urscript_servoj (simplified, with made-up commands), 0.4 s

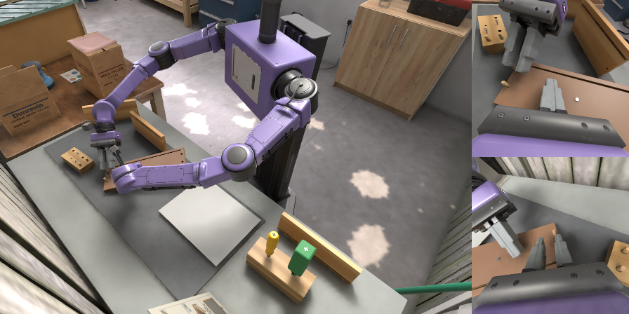R joints 74 23 89 55 121 46 -68, 678 -23 829, 27 77 -58, 88 -44 -17, 22. L joints 70 22 98 53 106 74 -102, 613 20 824, -6 -77 -63, -100 8 0, 0. Torso joints 696. Base. Camera 614 773 1624, -35 -58 -74, -87 48 4
right: servoj([1.2890, 0.4036, 1.5579, 0.9553, 2.1051, 0.8099, -1.1820])
right: rq_move(195)
left: servoj([1.2290, 0.3825, 1.7074, 0.9286, 1.8437, 1.2913, -1.7739])
left: rq_move(255)
set_torso([0.696])
set_base([0.000, 0.000, 0.0000])

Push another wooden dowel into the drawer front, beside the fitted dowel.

right: servoj([1.2646, 0.3664, 1.5561, 0.8926, 2.1083, 0.8344, -1.2137])
left: servoj([1.2266, 0.3617, 1.7003, 0.8924, 1.8402, 1.3016, -1.7902])
set_torso([0.695])
set_base([0.000, 0.000, 0.0002])
